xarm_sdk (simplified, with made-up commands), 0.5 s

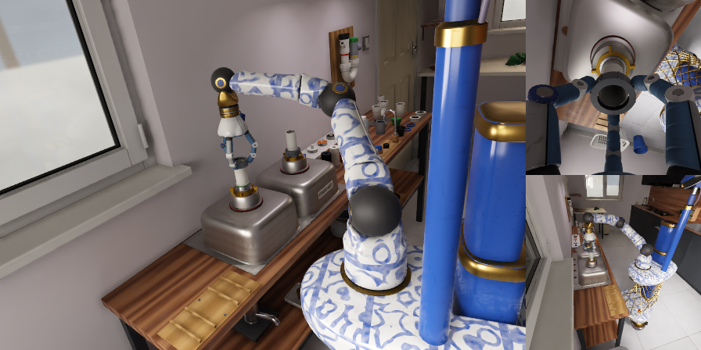R 490 -219 275, 0 1 -100, -91 41 1, 51, tips 0 -34 146, 30 16 146, -28 17 146. Base. Camera -7 677 688, 39 -82 -42, -92 -36 -14
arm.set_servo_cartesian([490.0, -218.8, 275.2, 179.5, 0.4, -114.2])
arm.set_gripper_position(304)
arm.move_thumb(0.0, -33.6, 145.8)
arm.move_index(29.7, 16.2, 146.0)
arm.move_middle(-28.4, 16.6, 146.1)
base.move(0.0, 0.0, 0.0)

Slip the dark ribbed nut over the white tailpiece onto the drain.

arm.set_servo_cartesian([490.1, -219.0, 265.1, 179.6, 0.5, -114.3])
arm.set_gripper_position(217)
arm.move_thumb(0.0, -25.0, 143.4)
arm.move_index(17.7, 11.2, 143.0)
arm.move_middle(-17.0, 10.2, 142.8)
